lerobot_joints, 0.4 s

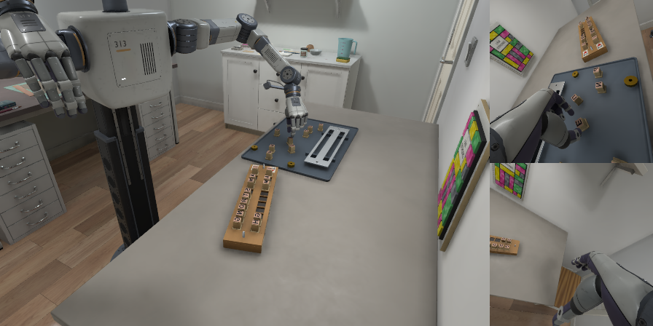R joints 99 74 -63 120 -97 93 -137, 469 -328 1261, 0 0 -100, 100 0 0, 96, tips 15 -12 123, 21 106 124, 4 106 125, -13 107 122, -28 104 102. L joints 78 96 -107 103 116 -32 -51, 407 469 920, 0 0 -100, -80 60 0, 16, tips 15 -25 125, 15 -68 125, 6 -43 74, -10 -40 66, -21 -39 59. Torso joints 771. Base. Camera 1046 -487 1434, -59 63 -50, 73 69 1
{"right_j1.pos": 98.5, "right_j2.pos": 74.3, "right_j3.pos": -63.1, "right_j4.pos": 119.5, "right_j5.pos": -96.8, "right_j6.pos": 93.0, "right_j7.pos": -136.7, "right_grip.pos": 100, "right_thumb_x.pos": 14.9, "right_thumb_y.pos": -12.0, "right_thumb_z.pos": 123.1, "right_index_x.pos": 21.1, "right_index_y.pos": 105.6, "right_index_z.pos": 124.2, "right_middle_x.pos": 3.9, "right_middle_y.pos": 106.3, "right_middle_z.pos": 125.3, "right_ring_x.pos": -12.5, "right_ring_y.pos": 106.7, "right_ring_z.pos": 121.6, "right_little_x.pos": -28.1, "right_little_y.pos": 104.4, "right_little_z.pos": 102.2, "left_j1.pos": 78.0, "left_j2.pos": 96.2, "left_j3.pos": -106.9, "left_j4.pos": 103.4, "left_j5.pos": 116.4, "left_j6.pos": -32.3, "left_j7.pos": -51.1, "left_grip.pos": 17, "left_thumb_x.pos": 15.0, "left_thumb_y.pos": -25.0, "left_thumb_z.pos": 124.5, "left_index_x.pos": 15.2, "left_index_y.pos": -68.4, "left_index_z.pos": 125.3, "left_middle_x.pos": 6.4, "left_middle_y.pos": -43.3, "left_middle_z.pos": 73.8, "left_ring_x.pos": -9.6, "left_ring_y.pos": -40.3, "left_ring_z.pos": 65.7, "left_little_x.pos": -21.4, "left_little_y.pos": -39.2, "left_little_z.pos": 59.5, "t1.pos": 770.9, "forward.pos": 0.0, "left.pos": 0.0, "turn_left.pos": 0.0}

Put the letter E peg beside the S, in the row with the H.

{"right_j1.pos": 98.5, "right_j2.pos": 74.3, "right_j3.pos": -63.1, "right_j4.pos": 119.5, "right_j5.pos": -96.8, "right_j6.pos": 93.0, "right_j7.pos": -136.7, "right_grip.pos": 100, "right_thumb_x.pos": 14.9, "right_thumb_y.pos": -12.0, "right_thumb_z.pos": 123.1, "right_index_x.pos": 21.1, "right_index_y.pos": 105.6, "right_index_z.pos": 124.2, "right_middle_x.pos": 3.9, "right_middle_y.pos": 106.3, "right_middle_z.pos": 125.3, "right_ring_x.pos": -12.6, "right_ring_y.pos": 106.7, "right_ring_z.pos": 121.6, "right_little_x.pos": -28.1, "right_little_y.pos": 104.4, "right_little_z.pos": 102.2, "left_j1.pos": 76.6, "left_j2.pos": 94.8, "left_j3.pos": -108.6, "left_j4.pos": 102.3, "left_j5.pos": 118.0, "left_j6.pos": -29.2, "left_j7.pos": -52.9, "left_grip.pos": 16, "left_thumb_x.pos": 15.2, "left_thumb_y.pos": -25.0, "left_thumb_z.pos": 124.5, "left_index_x.pos": 14.8, "left_index_y.pos": -67.6, "left_index_z.pos": 125.9, "left_middle_x.pos": 6.1, "left_middle_y.pos": -43.5, "left_middle_z.pos": 73.5, "left_ring_x.pos": -9.7, "left_ring_y.pos": -40.2, "left_ring_z.pos": 65.1, "left_little_x.pos": -21.3, "left_little_y.pos": -39.2, "left_little_z.pos": 59.5, "t1.pos": 770.9, "forward.pos": 0.0, "left.pos": -0.1, "turn_left.pos": 0.0}
